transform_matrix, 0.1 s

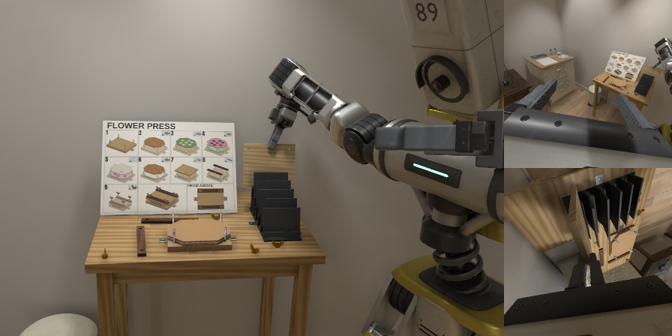R -6 -697 214, 47 8 -88, 33 91 26, 8. L 410 202 473, 32 -93 -20, -94 -29 -20, 110. Base. Camera 787 512 576, -49 -82 -29, -86 50 5
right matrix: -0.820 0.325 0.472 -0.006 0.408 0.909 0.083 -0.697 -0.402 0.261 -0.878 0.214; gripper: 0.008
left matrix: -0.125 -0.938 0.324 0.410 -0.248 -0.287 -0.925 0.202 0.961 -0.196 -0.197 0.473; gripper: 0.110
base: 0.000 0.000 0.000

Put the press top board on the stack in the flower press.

right matrix: -0.820 0.325 0.471 -0.008 0.407 0.910 0.082 -0.702 -0.402 0.259 -0.878 0.243; gripper: 0.000
